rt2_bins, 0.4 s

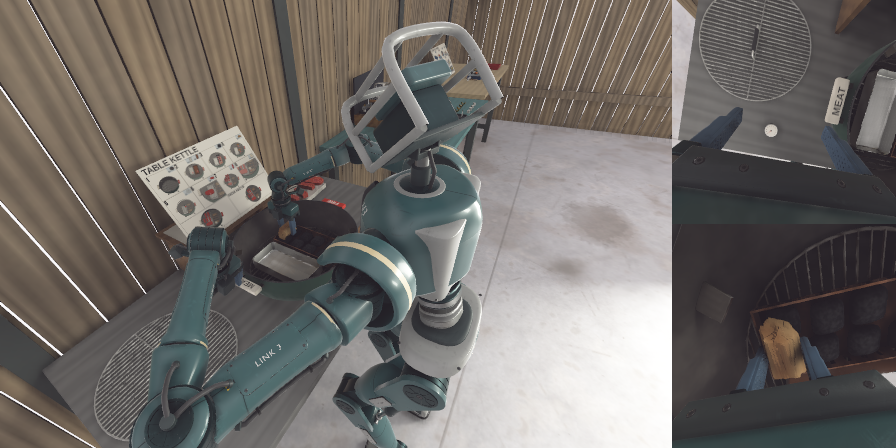R 544 -113 154, 0 0 -100, -100 2 0, 43. L 390 304 300, 30 0 -95, -1 -100 0, 110. Base. Camera -122 529 856, 45 -65 -61, -85 -52 -7

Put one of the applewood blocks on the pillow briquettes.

0 127 128 128 128 128 128 178 128 128 128 128 128 128 0 128 128 128
